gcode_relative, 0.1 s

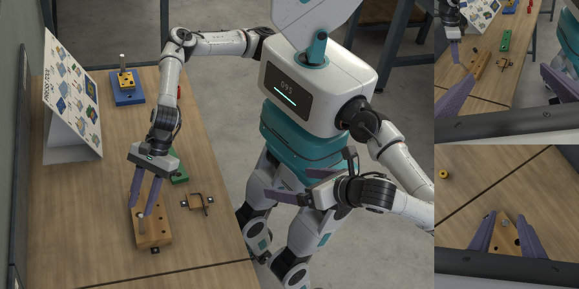R 642 26 147, 41 19 -89, 42 -91 0, 41. L 361 278 320, 9 -82 -57, -100 -5 -8, 128. Base. Camera 1033 856 1220, -45 -59 -68, -83 56 6

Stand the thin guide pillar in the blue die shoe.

T1 G91 G1 X-0.1 Y0.2 Z-5.5
